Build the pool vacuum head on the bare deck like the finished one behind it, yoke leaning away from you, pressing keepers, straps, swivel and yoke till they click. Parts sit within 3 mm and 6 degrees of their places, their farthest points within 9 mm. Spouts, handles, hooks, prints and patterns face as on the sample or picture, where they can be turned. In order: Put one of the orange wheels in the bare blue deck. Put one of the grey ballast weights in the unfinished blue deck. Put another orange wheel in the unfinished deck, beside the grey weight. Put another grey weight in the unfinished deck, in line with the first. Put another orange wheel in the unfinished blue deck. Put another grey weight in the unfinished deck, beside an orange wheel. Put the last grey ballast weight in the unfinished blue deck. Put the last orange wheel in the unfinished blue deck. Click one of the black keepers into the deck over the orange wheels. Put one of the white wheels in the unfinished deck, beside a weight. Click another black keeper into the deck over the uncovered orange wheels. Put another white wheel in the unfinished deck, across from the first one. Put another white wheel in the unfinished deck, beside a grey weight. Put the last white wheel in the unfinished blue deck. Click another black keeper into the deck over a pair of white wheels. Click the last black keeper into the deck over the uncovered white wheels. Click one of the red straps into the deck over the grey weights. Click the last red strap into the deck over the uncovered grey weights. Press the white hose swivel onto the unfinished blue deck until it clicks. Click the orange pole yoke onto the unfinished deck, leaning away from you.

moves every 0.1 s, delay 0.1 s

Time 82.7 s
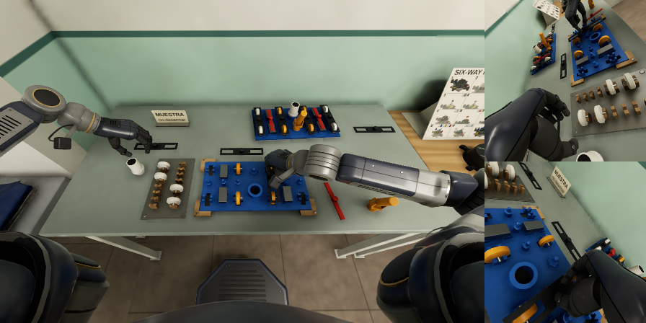C555 R523631331500600500449500586005t515532624i515561626m506544565r490541559l479541553e612573284 L410616345501600500407500464040t515481624i521426625m504426625r487425621l472423610e372555264 E500555

hold
hold
R501499499 L501500499
hold
hold
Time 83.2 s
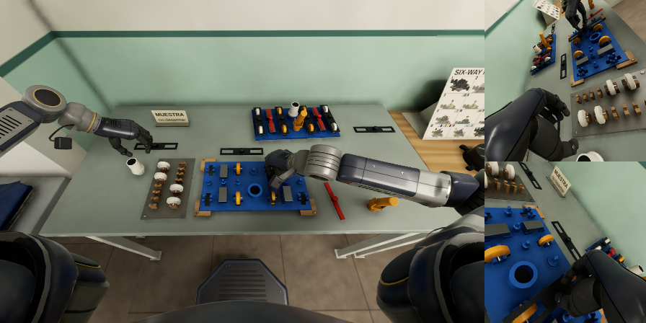C555 R523632331500600500449500586005t515532624i515561626m506544565r490541559l479541553e612573284 L410616345500600500407500464040t515481624i521426625m504426625r487425621l472423610e372555264 E500555

R500500499501500501500
R500500499501500502500
R500502499t500506499i501493498r500501499
R500504499
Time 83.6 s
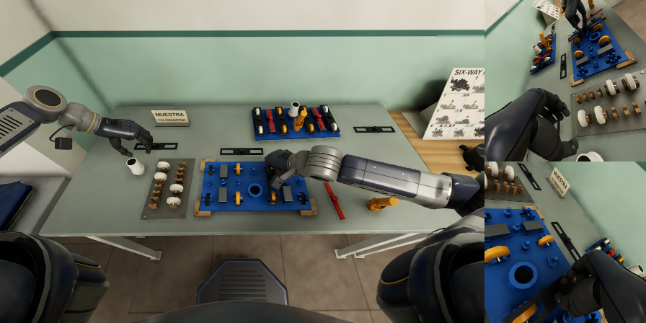C555 R523632331499600501449499586005t515532624i515561626m506544565r490541559l479541553e613574283 L410616345501600500407500464040t515481624i521426625m504426625r487425621l472423610e372555264 E500555

R500505499501500500500
R501504499
R501504499
R501505499
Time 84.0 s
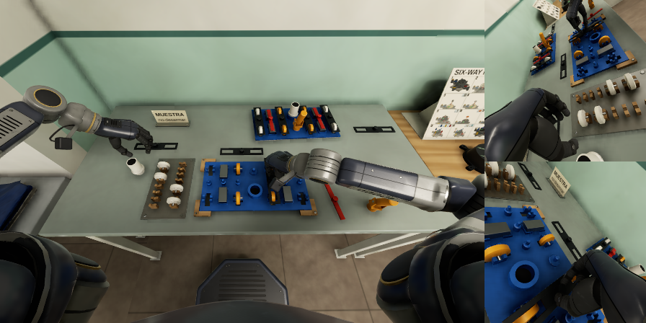C555 R523633331498600501449498586005t515532625i516560626m506544565r490542558l479541553e612576282 L410616345501600500407500464040t515481624i521426625m504426625r487425621l472423610e372555264 E500555

R500505499
R500505499
R501505499
R501504500
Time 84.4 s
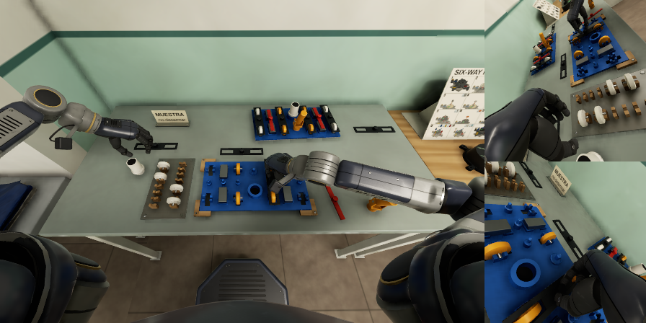C555 R523636332498600501449498586005t515532625i516560626m506544565r490542558l479541553e612578282 L410616345500600500407500464040t515481624i521426625m504426625r487425621l472423610e372555264 E500555

R501504499
R500505499
R501507499
R501509499e499501501
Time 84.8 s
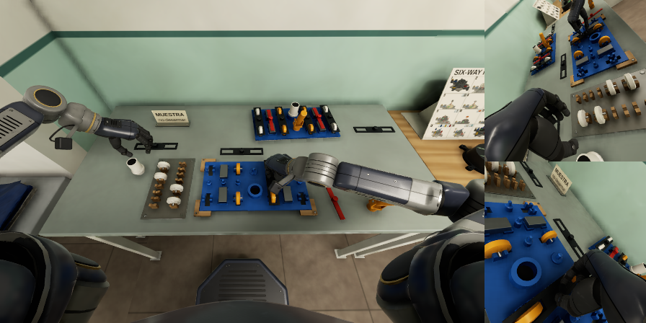C555 R523637332498600502449497586005t515532625i515560626m506544565r490542558l479541553e612579282 L410616345500600500407500464040t515481624i521426625m504426625r487425621l472423610e372555264 E500555

R501511499
R501513499
R502515500
R502517500
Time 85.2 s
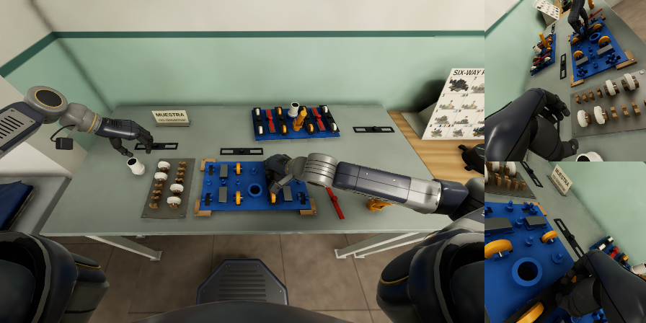C555 R523638332498600502449497586005t514532624i515561626m506544565r490542558l479541553e612578283 L410616346501600500407501464040t515481624i521426625m504426625r487425621l472423610e372555265 E500555

R502519500
R501501501500500500500
hold
R500501500
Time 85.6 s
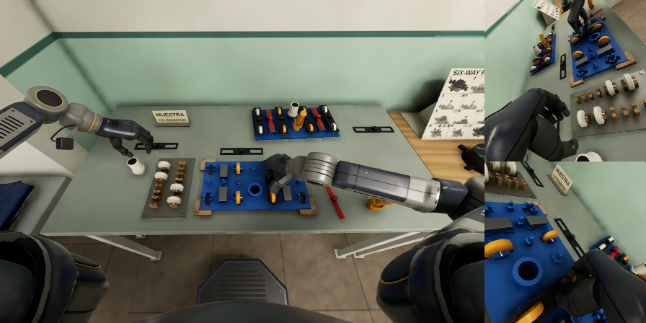C555 R523638333498600501449498586005t514533624i515561626m506544565r490542558l479541553e612578284 L410616346500600500407501464040t515481624i521426625m504426625r487425621l472423610e372555266 E500555

Rt501508498i501496499
hold
hold
R500500500
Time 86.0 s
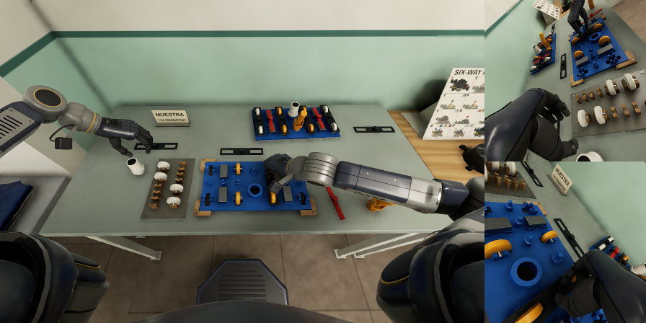C555 R523637332498600501449498586005t515531624i516560626m506544565r490542558l479541553e612578282 L410616345500600500407500464040t515481624i521426625m504426625r487425621l472423610e372555264 E500555

hold
hold
hold
R501500499t500507498 L502500498500503500500
R501500498t500503499i500498499 L504500497500507500500
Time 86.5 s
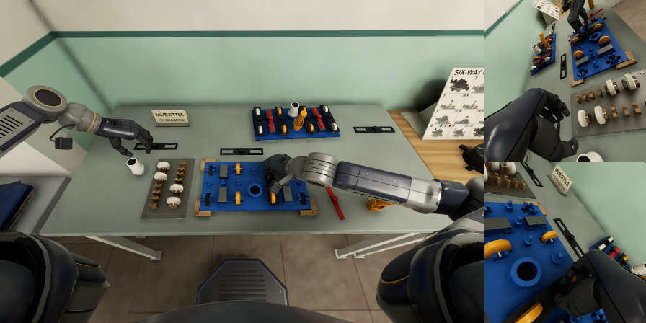C555 R523637332498600501449498586006t515531624i516560626m506544565r490542558l479541553e612578282 L410616345500600500407500464040t515481624i521426625m504426625r487425621l472423610e372555264 E500555

Rt500499500i500501500 L508500494500514500500
R501499499t500498500i500501500 L511499491500520500500
R501494499t500496500i500502500 L514499489500526500500e506500520
R500489500500499500500t500495500i500504500 L516500488500531500500e508500523
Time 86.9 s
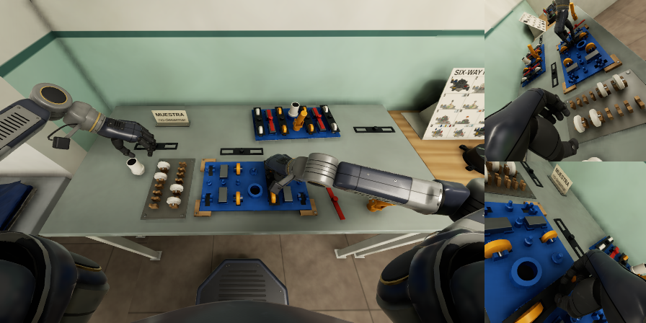C555 R523638332498600501449498586007t515531624i516562626m506544565r490542558l479541553e612578282 L413616343501600500402501479040t515481624i521426625m504426625r487425621l472423610e373557268 E500555

R495483507500494500500t500491500i499510500m500500502r500500502l500500502 L518499487500534500500e510501526
R489479516500487500500t500489500i499513500m500500505r500499504 L518499486500534500500
R482484527499478499500 L517500486500534500500e511498524
R476490535499472499500m500500506r500500503l500500502 L516500487500533500500e512497524
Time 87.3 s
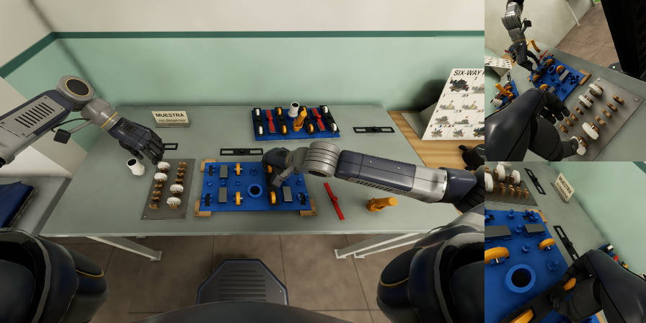C555 R521631335498600501440498580021t514521624i515572626m506544567r490541560l478540555e611570287 L421617338500600500406500533040t515481624i521426625m504426625r487425621l472423610e376557277 E500555

R473493539501470500500r500501503e472490534 L516500488500532501500e512498523
R474496539501470500500m500500503r500500502l500500502e470510529 L516500488500531501500e512497522
R474500537500470500500r500500502l500500502e462520530 L516501487499530500500e514498521
R474502538501469500500m500500501e453522531 L516502486499531500500e515499520
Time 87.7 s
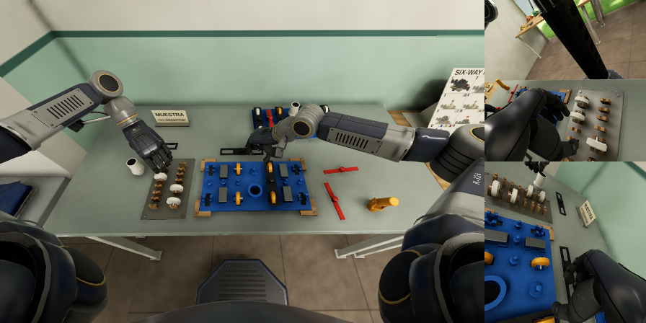C555 R510628352500600500412500547028t514517624i515576626m506544573r490541564l478540557e600564302 L428617332500600500433500574040t515481624i521426625m504426625r487425621l472423610e382555287 E500555

R475507535501471500500r500499501e448520528 L516504486500533500500e516492521
R479511529501476500500r500499501l501499501e448515523 L517506487500533500500e519487521
R486513520501483500500 L516511488500530500500e517495519
R494513511501491500500r500500501 L513517489500524500500e515504516
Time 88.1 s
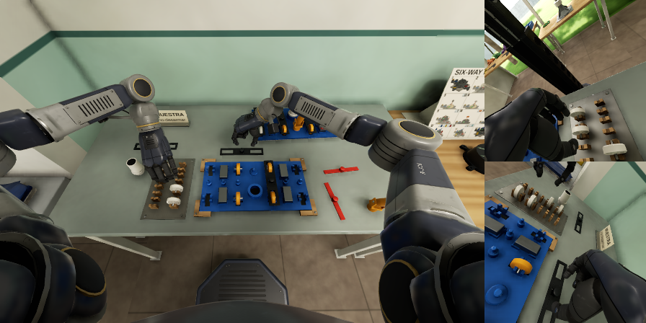C555 R499630366500600499401500510028t514517624i515576626m506544574r490541565l478540558e578571314 L434618327500600500471500596040t515481624i521426625m504426625r487425621l472423610e388552295 E500555

R499509504501497500500 L509519492500516500500
R501503500l500500501 L505516496500507500500
L501510498
L500504499
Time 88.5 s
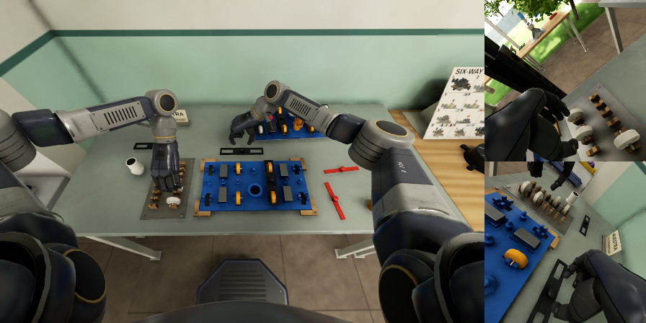C555 R496634370500600500400500498028t514517624i515576626m506544574r490540566l479539559e571573316 L439625324500600500502500600040t515481624i521426625m504426625r487425621l472423610e392554300 E500555

hold
hold
L500502499t500496500i500504500m500503500r500504500l500503500
L500505500t500495500i500505500m500504500r500505500l500504500
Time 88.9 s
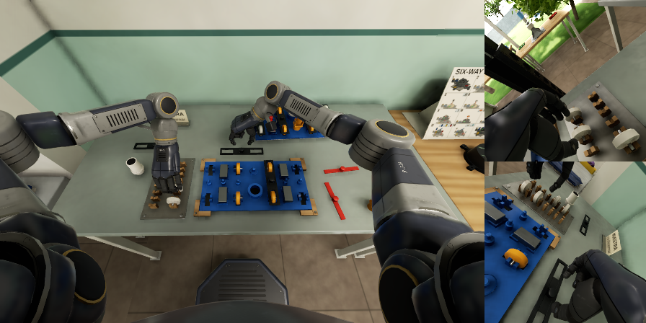C555 R496634371500600500400500498028t514517624i515576626m506544574r490540566l478539560e572573316 L439627324500600500502500600039t515481624i521426625m504426625r487426621l472423610e393555300 E500555

L500509500i500505500r500505500
L500512500t500496500i500505500m500504500r500505500l500504500
L500513500i500505500m500504500r500505500l500505500
L500514499t500497500i500505500m500504500r500505500e503507502
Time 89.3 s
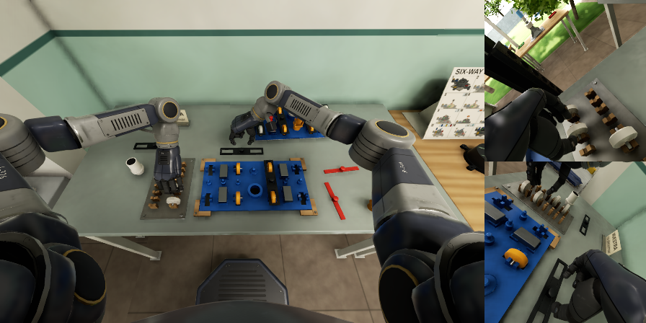C555 R496634371500600500400500498028t514517624i515576626m506544574r490540566l478539560e572573316 L438631324500600500502500600029t515476624i521432625m504430625r487432621l472427610e393557300 E500555

L500512499t500497500i500505500m500504500r500505500l500505500e503505502
L500509499t500497500i500505500m500504500r500505500l500506500e503505502
L501505499t500496500i500505500m500504500r500505500l500506500e502502502
Li500506500m500504501r500505500l500506500e502500502
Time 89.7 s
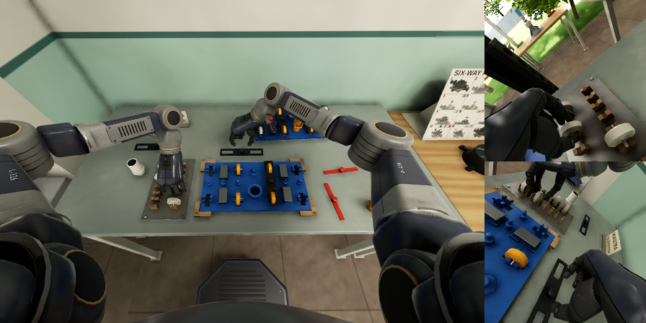C555 R496636371500600500400500498028t514517624i515576626m506544574r490540566l478539560e571574315 L438638324500600500502500600020t515472624i521439626m504436625r487438621l472434610e394561301 E500555

Lt500496501i500502500m500504501r500505500l500506500
Lt500496500i500500499m500505500r500505500l500506500
Lt500495500m500506500r500505500l501506500
L500499499t500499500m499506500r500505500l501505500
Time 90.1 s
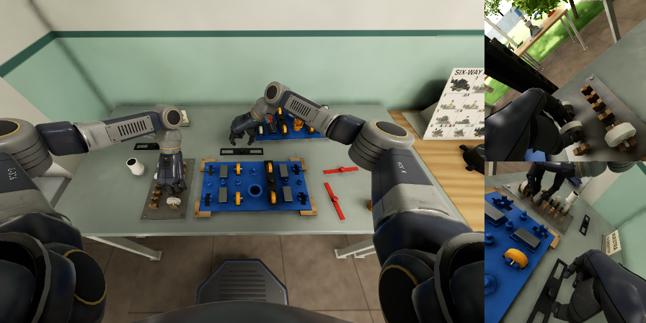C555 R496635371500600500400500498028t514517624i515576626m506544574r490540566l478539560e571574316 L438637324500600500502500600012t515468625i521441626m504441626r487444622l472442610e394560301 E500555

L500494499t501492498i499506499m500502499r500501500l500501499
L501487499500499500500t502484495i499510498m500504497
L504478498500495500500t502477491i499512496m501505496l500499500
L508471496500488500500
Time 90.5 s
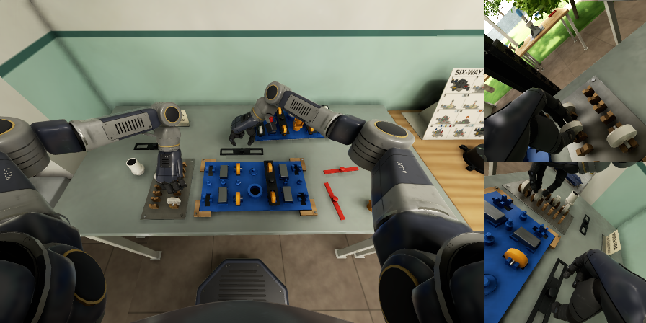C555 R496635371500600500400500498028t514517624i515576626m506544574r490540566l478539560e571574316 L438635324500600500502500600010t515466625i521441626m504442626r487448622l472445609e393559300 E500555

L514475494500479500500t502479492i499513495m500508496r500501500l500502500e492491493
L519484493500471500500t502480493i499514495m500509496e491495491
L522491492499467500500l500501500e488502487
L522495492499465499500e486504484
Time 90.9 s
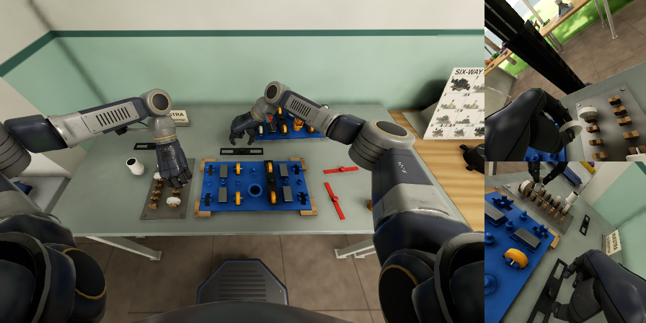C555 R496635371500600500400500498028t514517624i515576626m506544574r490540566l478539560e571574316 L445624322500600500466500594008t515465624i520441626m504441626r487448622l472447609e390556297 E500555

L522498491499465499500e486503483
L523498491500466499500
L523499492500466499500
L522501492500465499500e487500480
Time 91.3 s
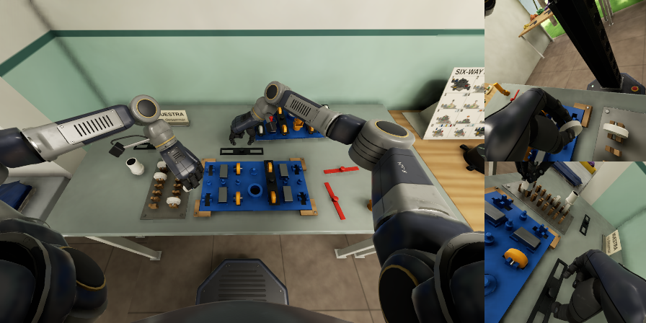C555 R496634371500600500400500498028t514517624i515576626m506544574r490540566l478539560e572574316 L455623319501600499423502564008t515465624i520441626m504441626r487448622l472446609e383556289 E500555

L522503491500466499500e488496481
L521505491500467499500e490496484
Re498499500 L518508493500472499500e494497489
L514512494500478499500e497497495
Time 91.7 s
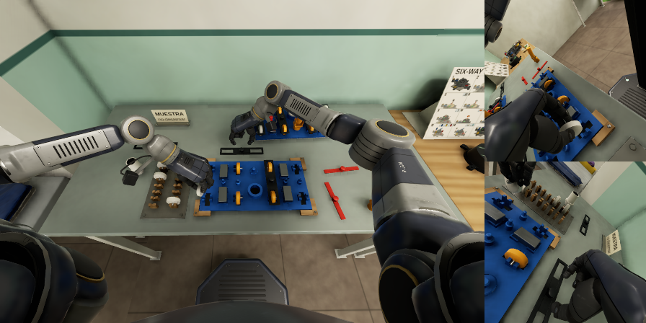C555 R496634371500600500400500498028t514517624i515576626m506544574r490540566l478539560e572574316 L465625316503600499402503518008t515465624i520441626m504441626r487448622l472446609e378555281 E500555

L509514496500487500500
L503512498
L501507499
hold
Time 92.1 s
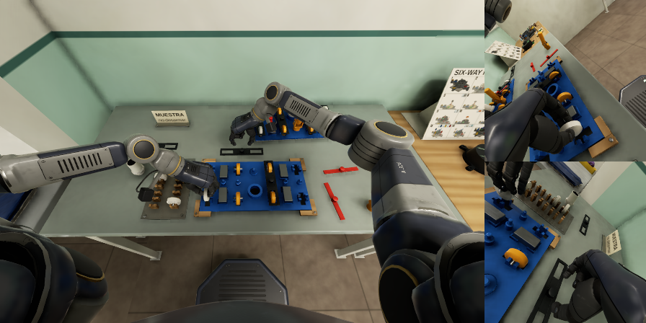C555 R496635371500600500400500498028t514517624i515576626m506544574r490540566l478539560e571574316 L468631315503600499400503502008t515465624i520441626m504441626r487448622l472446609e378556280 E500555

hold
hold
L500499498501500499500
L498499498
L498501499500500499500
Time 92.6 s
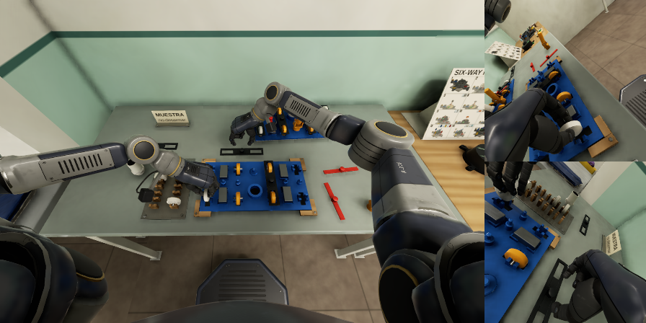C555 R496635371500600500400500498028t514517624i515576626m506544574r490540566l478539560e571574316 L467631315504600500400504502008t515465624i520441626m504441626r487448622l472446609e377556279 E500555

L499503499
L500504499t501480493i500515495
L501504499
L501504499
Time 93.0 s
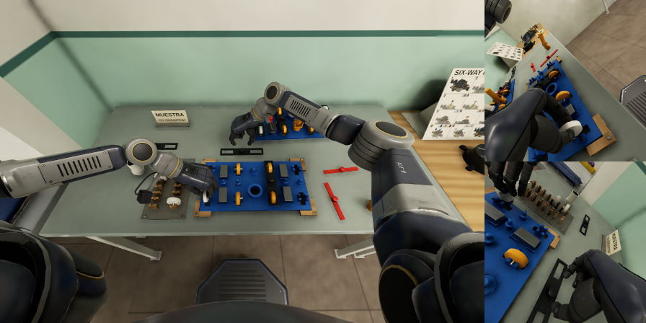C555 R496635371500600500400500498028t514517624i515576626m506544574r490540566l478539560e571574316 L467632315505600500400505502008t515465624i521441626m504441626r487448622l472446609e377558278 E500555

L501504499
L501504499
L500504499
L500504499
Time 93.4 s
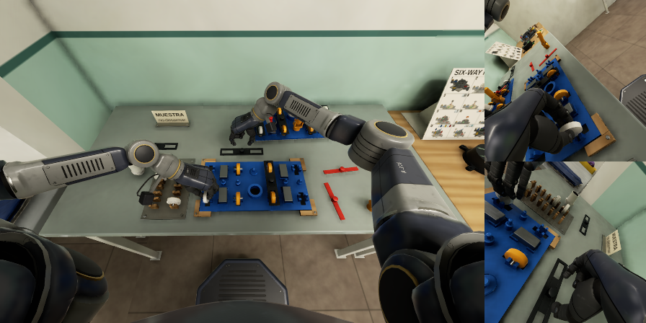C555 R496635371500600500400500498028t514517624i515576626m506544574r490540566l478539560e571574316 L467634315505600500400505502008t514466624i521442626m504441626r487448622l472446609e377559279 E500555

L500504499
L501505499
L501505499
L500504499e502501503
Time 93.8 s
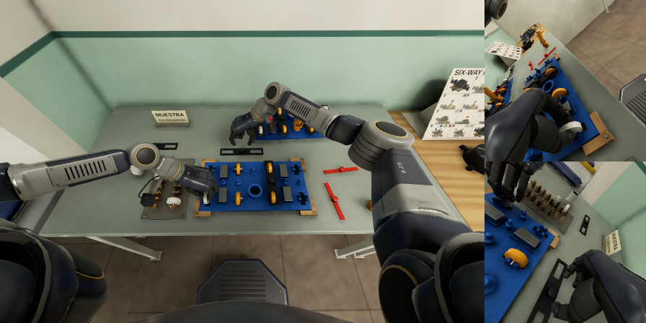C555 R496635371500600500400500498028t514517624i515576626m506544574r490540566l478539560e571574316 L467636315505600500400505502008t514465624i521442626m504441626r487448622l472446609e377561279 E500555

L500504499e502501503
Le501501502
L501502499
hold
